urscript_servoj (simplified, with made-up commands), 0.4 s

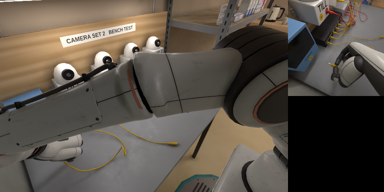R joints -47 43 69 -54 82 133, 646 442 884, 40 32 -86, 5 -94 -33, 0, tips 25 54 154, 26 80 156, 9 64 89, -14 61 79, -31 59 72. Torso joints 438. Base. Camera 240 401 1344, 55 -55 -63, -71 -71 0
servoj([-0.8158, 0.7464, 1.2063, -0.9349, 1.4397, 2.3219])
rq_move(255)
set_thumb([0.025, 0.054, 0.154])
set_index([0.026, 0.080, 0.156])
set_middle([0.009, 0.064, 0.089])
set_ring([-0.014, 0.061, 0.079])
set_little([-0.031, 0.059, 0.072])
set_torso([0.438])
set_base([0.000, 0.000, 0.0000])

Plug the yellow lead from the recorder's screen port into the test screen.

servoj([-0.7639, 0.8709, 1.0349, -0.9294, 1.4024, 2.3209])
set_thumb([0.028, 0.077, 0.140])
set_index([0.031, 0.057, 0.141])
set_ring([-0.014, 0.061, 0.078])
set_little([-0.031, 0.060, 0.071])
